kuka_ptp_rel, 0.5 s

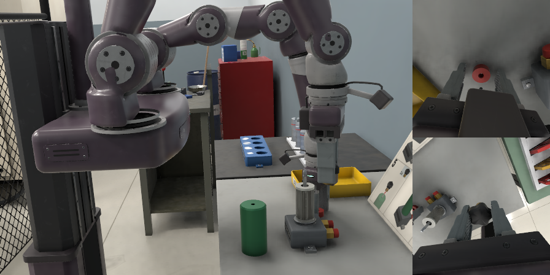R joints 2 18 27 108 0 26 -162, 406 -199 234, 1 0 -100, -34 -94 -1, 37. L joints -8 71 6 89 -1 13 -27, 465 133 15, 0 0 -100, -58 -81 0, 56. Torso joints 870. Base. Camera 216 -947 496, -3 97 -24, 100 1 -6

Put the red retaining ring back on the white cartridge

R: PTP_REL {A1 0.00, A2 0.04, A3 -0.02, A4 -0.05, A5 0.00, A6 0.04, A7 0.00}
R: GRIP(26.5)
L: PTP_REL {A1 -0.16, A2 -0.11, A3 -0.02, A4 0.04, A5 0.01, A6 0.10, A7 0.15}
